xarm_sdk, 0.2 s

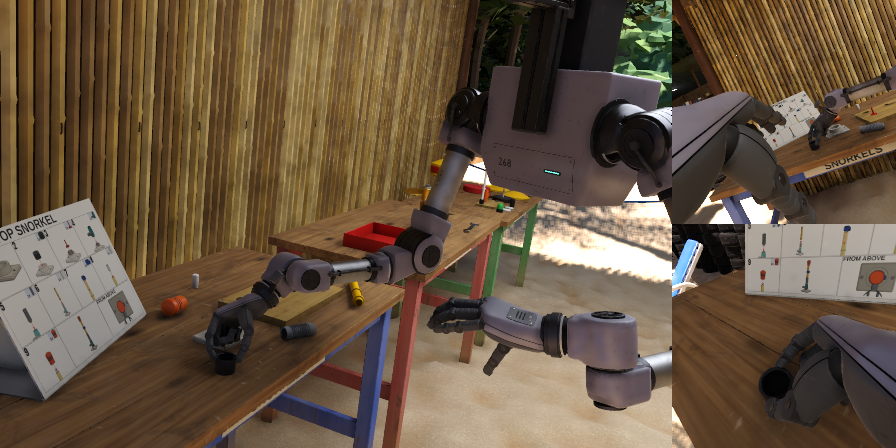R 618 -224 33, 34 55 -77, 80 -60 -8, 21, tips 14 20 124, 23 70 125, 5 44 67, -11 40 59, -27 38 54. L 389 182 202, 17 -64 -75, -52 59 -62, 96, tips 15 12 123, 26 -105 124, 5 -106 125, -16 -106 122, -40 -102 103. Base. Camera 1113 832 587, -55 -80 -22, -83 54 11
right.set_servo_cartesian([617.6, -224.3, 32.8, -174.4, -39.7, 49.7])
right.set_gripper_position(190)
right.move_thumb(13.7, 20.3, 124.1)
right.move_index(22.5, 70.0, 125.4)
right.move_middle(5.0, 43.6, 67.0)
right.move_ring(-11.5, 40.0, 58.8)
right.move_little(-27.1, 37.6, 54.4)
left.set_servo_cartesian([389.5, 182.0, 202.2, -140.1, -13.3, -149.5])
left.set_gripper_position(850)
left.move_thumb(15.0, 12.0, 123.1)
left.move_index(25.9, -105.4, 124.4)
left.move_middle(5.0, -106.2, 125.3)
left.move_ring(-16.1, -106.4, 121.7)
left.move_little(-39.7, -102.0, 103.2)
base.move(0.0, 0.0, 0.0)

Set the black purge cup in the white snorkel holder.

right.set_servo_cartesian([617.1, -225.6, 45.8, -174.4, -39.7, 49.7])
right.set_gripper_position(60)
right.move_thumb(16.5, 37.6, 120.3)
right.move_index(20.6, 53.2, 120.4)
right.move_middle(5.0, 43.6, 64.8)
right.move_ring(-11.4, 41.0, 56.5)
right.move_little(-27.1, 38.6, 52.8)
base.move(0.2, 0.2, 0.0)
